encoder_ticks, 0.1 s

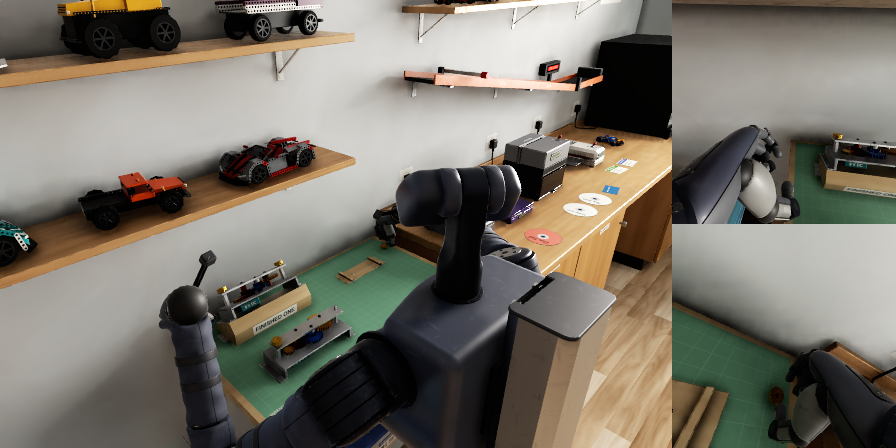R joints 65 47 -53 42 62 -52 6, 698 -538 23, 0 0 -100, 97 -25 0, 20, tips 17 23 107, 17 71 108, 6 43 74, -10 40 66, -22 39 60. L joints 33 22 1 121 33 -101 56, 560 227 192, 26 -55 -79, -91 -42 0, 22, tips 16 -21 106, 17 -72 108, 6 -43 74, -10 -41 66, -21 -39 59. Torso joints 599. Base. Camera -296 554 848, 67 -59 -45, -67 -75 -3
2788,2580,1446,2527,2753,1453,2112,20,17,23,107,17,71,108,6,43,74,-10,40,66,-22,39,60,2425,2304,2059,3428,2424,904,2686,22,16,-21,106,17,-72,108,6,-43,74,-10,-41,66,-21,-39,59,599,0,0,2048

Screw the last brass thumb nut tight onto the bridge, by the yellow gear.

2773,2570,1450,2509,2755,1474,2103,20,16,22,107,16,71,108,6,43,74,-10,40,66,-21,39,60,2425,2304,2059,3428,2424,904,2686,22,16,-21,106,16,-73,108,6,-44,74,-10,-41,65,-21,-39,60,599,0,0,2048
